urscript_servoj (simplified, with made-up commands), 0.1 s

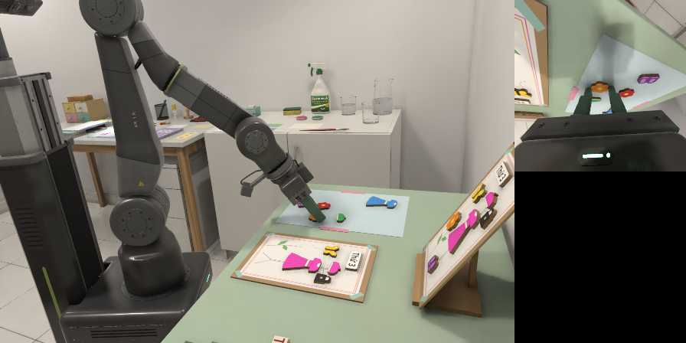R joints -10 11 120 0 16 0, 459 5 16, 54 9 -84, -17 99 0, 31. Torso joints 245. Base. Camera 414 -759 391, -10 94 -33, 99 7 -10
servoj([-0.1761, 0.1910, 2.0926, -0.0041, 0.2826, 0.0072])
rq_move(184)
set_torso([0.245])
set_base([0.000, 0.000, 0.0000])

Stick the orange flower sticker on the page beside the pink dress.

servoj([-0.1676, 0.1657, 2.0714, 0.0152, 0.3299, -0.0170])
rq_move(188)
set_base([0.000, 0.000, 0.0001])
